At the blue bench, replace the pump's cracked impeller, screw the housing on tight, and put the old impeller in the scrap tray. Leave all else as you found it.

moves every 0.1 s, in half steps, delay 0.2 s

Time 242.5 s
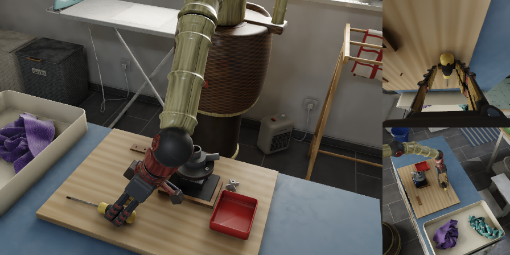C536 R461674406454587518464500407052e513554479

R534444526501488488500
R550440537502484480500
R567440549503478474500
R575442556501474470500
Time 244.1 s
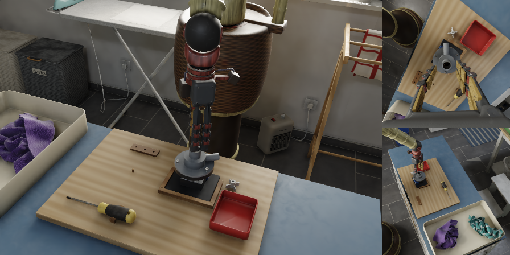C536 R507642437500600500522500402055e521498510

R499500506
R499508506500502500500
R500520504
R498528502498502500500
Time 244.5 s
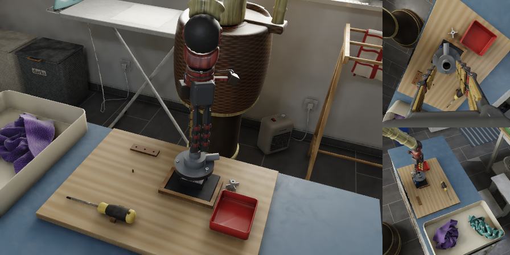C536 R507644437500600501521500402055e521498509

R498530502
R498526502
R500518504500500500500
R500510504
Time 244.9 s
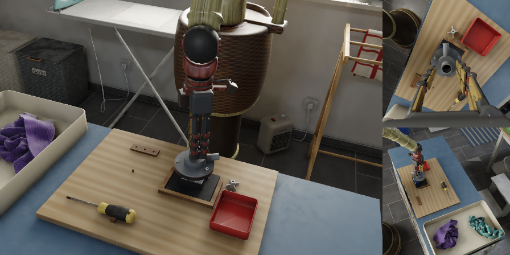C536 R507650437500600500521500402055e520502506

hold
R500498504
R500496504500500500460
R500498504500500500460
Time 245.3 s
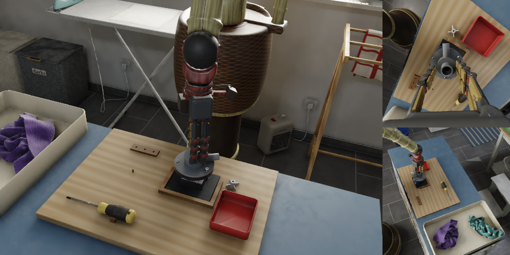C536 R507652437500600500521500402055e520503506

R500498502500500500460
hold
hold
R500496504498500500460
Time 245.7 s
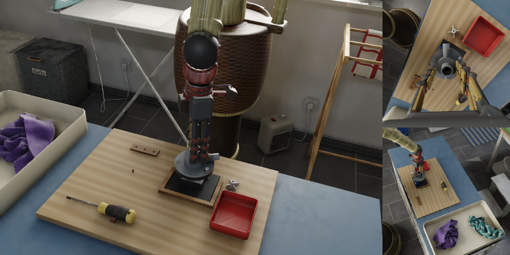C536 R507652437500600500521500402047e520503505

R498496504498500500460
R498496504500500500465
hold
hold
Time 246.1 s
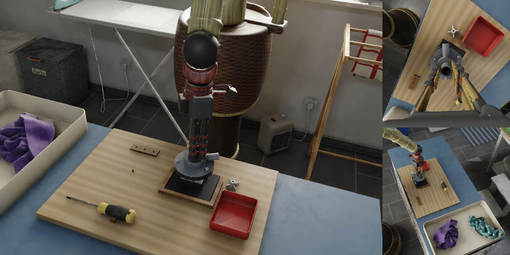C536 R507652437500600500521500402030e520503506

R500494502
R500490502
R500486504
R500484504
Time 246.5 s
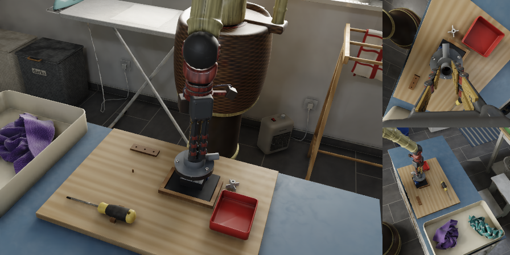C536 R507651437500600500521500402030e520503506

R500484502
R498486502
R498490502
R500492504
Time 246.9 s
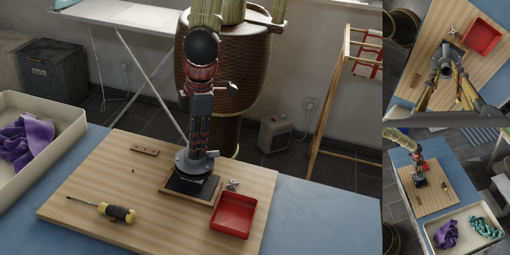C536 R507649437500600500521500402030e521502507

hold
hold
hold
R498486502
R496476502
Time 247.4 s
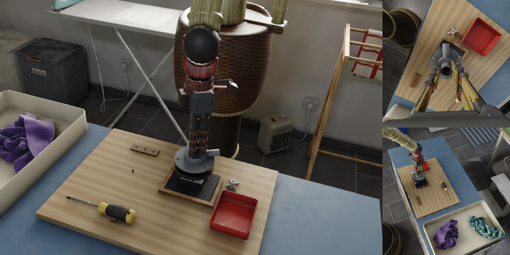C536 R507648437500600500521500402030e521501507

R482464500
R462462498
R432468493
R409482489
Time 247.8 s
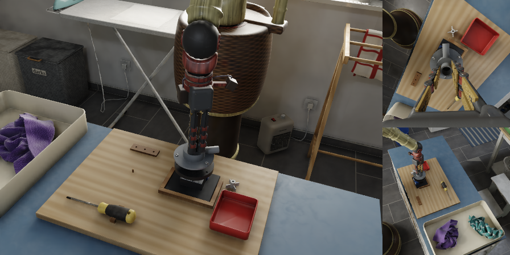C536 R505643437500600500521500402030e519498509

R401502486
R403518486
R414542491
R428562493
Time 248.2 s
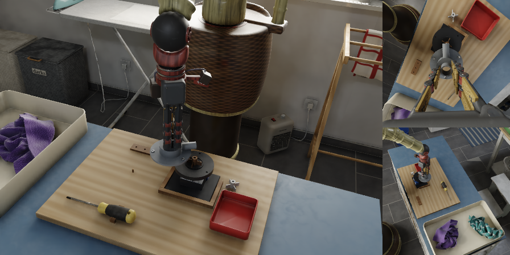C536 R483643433501600501521500402030e509503507

R436578493
R440582494
R452576497
R464562498
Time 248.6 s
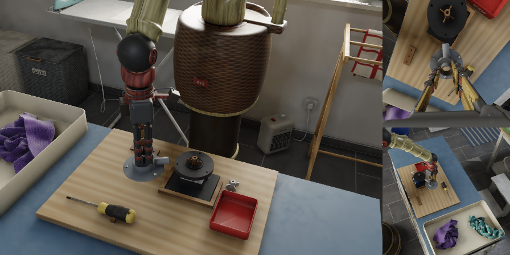C536 R470656431501600501521501402030e499517500

R480544500
R494528501
R502516502
R502508502498500500525
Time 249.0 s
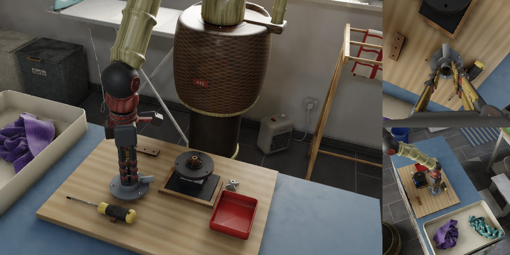C536 R463670430500600501520500402030e495525497

hold
R500500504500500500500
hold
hold
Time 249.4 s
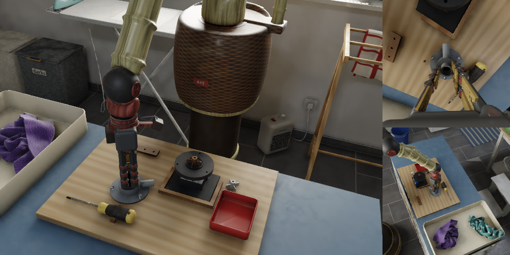C536 R463672430500600500521500402033e495526497

hold
hold
hold
hold
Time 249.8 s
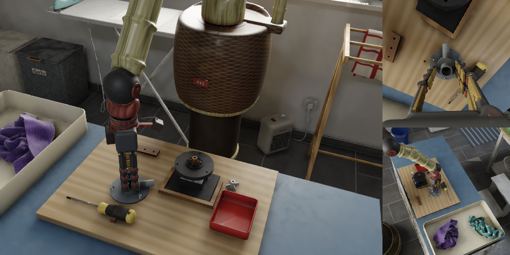C536 R463672430500600500521500402055e495526497

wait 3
R498496502
hold
R500498502
hold
R500496502
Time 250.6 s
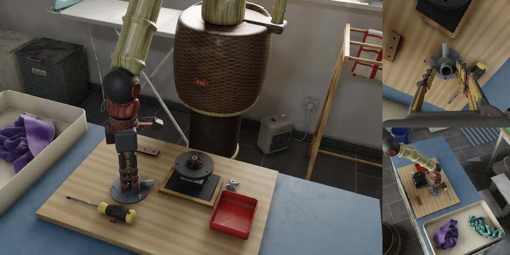C536 R463672430500600500521500402055e495527497

hold
R500488502
R502480504
R508468505
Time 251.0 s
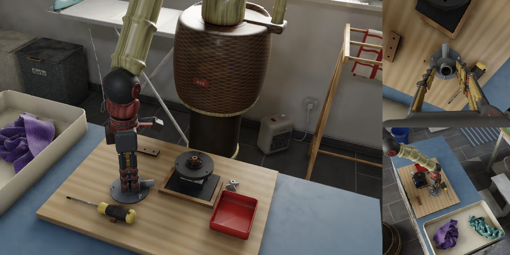C536 R463671430500600500521500402055e495526497

R517460506500500500475
R539454508
R561456512
R583456515
